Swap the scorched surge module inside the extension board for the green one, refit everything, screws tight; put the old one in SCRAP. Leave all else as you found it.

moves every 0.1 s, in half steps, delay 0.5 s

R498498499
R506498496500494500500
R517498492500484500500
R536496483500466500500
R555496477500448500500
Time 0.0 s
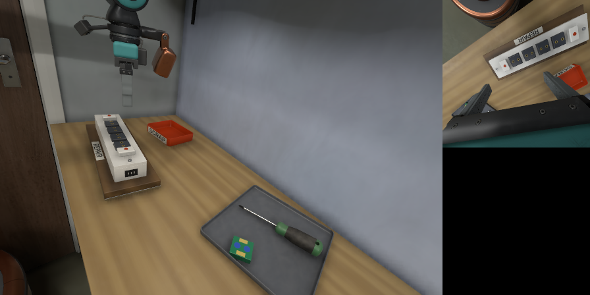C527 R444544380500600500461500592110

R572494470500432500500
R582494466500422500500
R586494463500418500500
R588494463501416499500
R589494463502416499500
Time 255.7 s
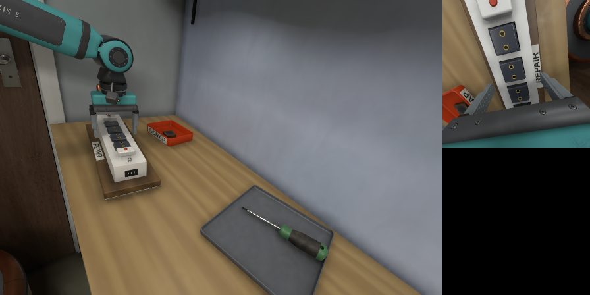C527 R429579395500600500418500443096

R505484496500500500460
R516472491500498500460
R543464476502496501469
R572468463505494503500
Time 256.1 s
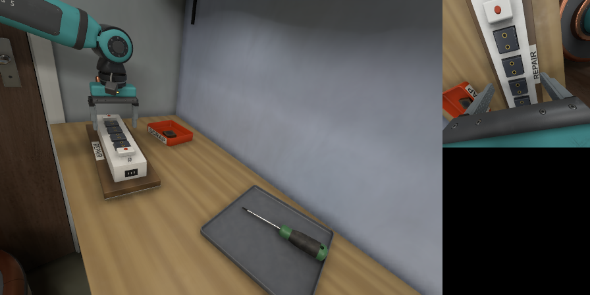C527 R429574395500600500418500443096

R599478450507494505500
R615486443508492506500
R621492437508492506500
R622496437506490505500
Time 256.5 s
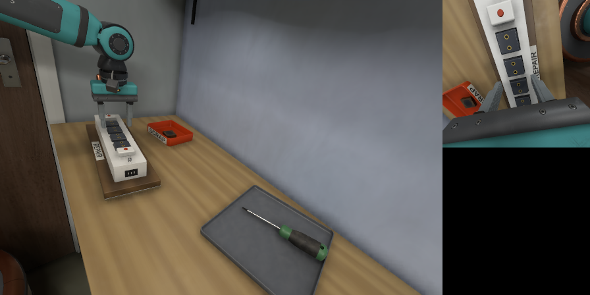C527 R430571395500600500418500443051

R623498436506490505500
R624498437506490505500
R623498438506490505500
R623498439508492506500
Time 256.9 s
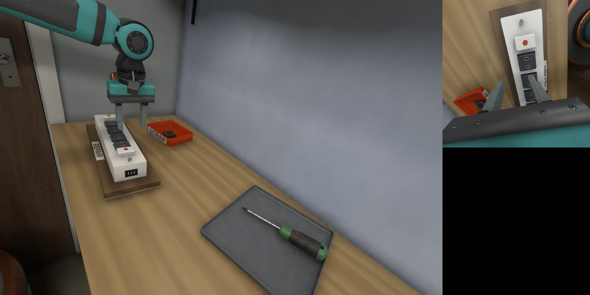C527 R446568387497600504420500439050

R623498437506492505500
R623498438509492505500
R623498436507490504500
R622498436506490505500
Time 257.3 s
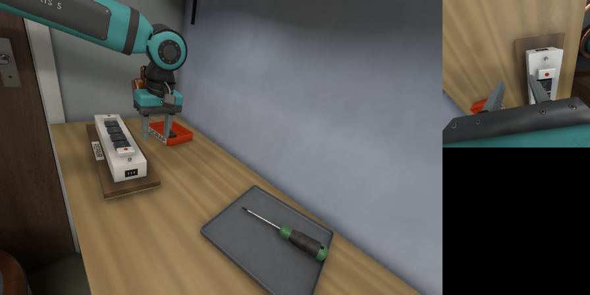C527 R466568377493599508424500435050

R622498437506490506500
R623498438506490506500
R622498439506490506500
R622496439507490507500
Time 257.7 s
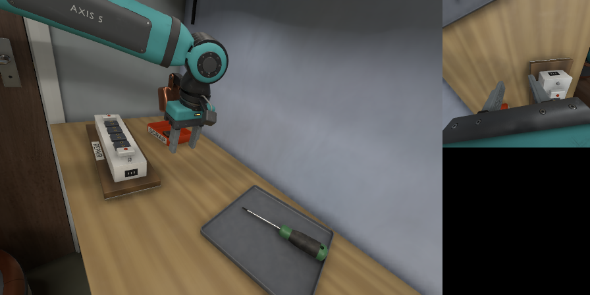C527 R487568367489599512427500431050

R621498439507492507500
R622498438507492507500
R622498438505492506500
R621498438505490506500
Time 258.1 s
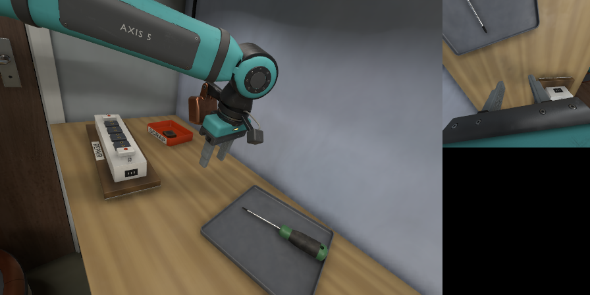C527 R507568357484598515431500427050

R620498441505490506500
R621498440506490508500
R621502440506492508500
R618510440506492508500
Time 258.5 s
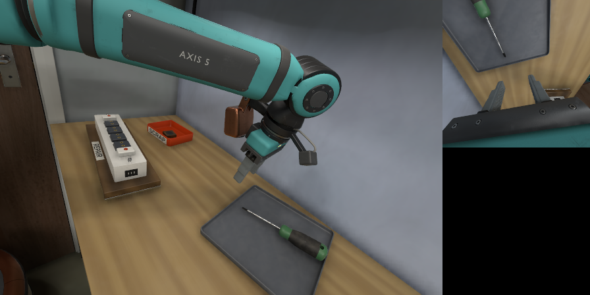C527 R527567347479596518435500424050

R602530449505492506500
R582548460504494505500
R551556476
R525550487501498502500
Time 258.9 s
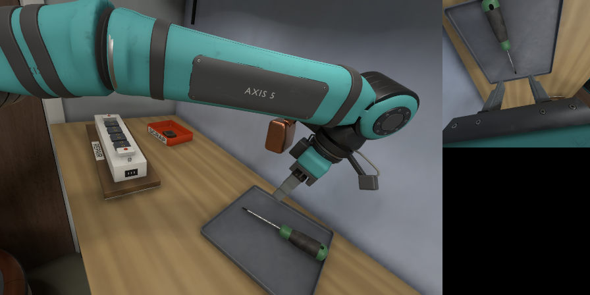C527 R545567338475595520439500421050

R507532495
hold
hold
hold
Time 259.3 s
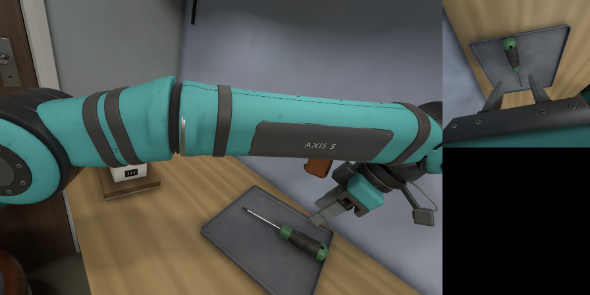C527 R564573329470593522443500418050

hold
hold
hold
R496496505
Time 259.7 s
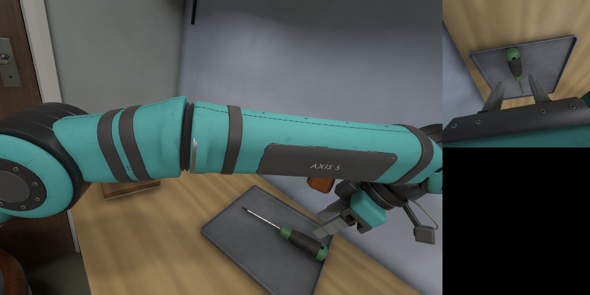C527 R567578327469593522443500418050

hold
hold
hold
hold
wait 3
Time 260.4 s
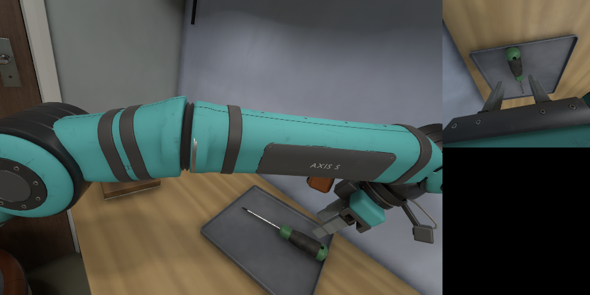C527 R566578328469593522443500418050

R499522496
R502546492497502499500
R503564491
R501566494
R499556498500502500500
R497548500
R496538501
R496528501
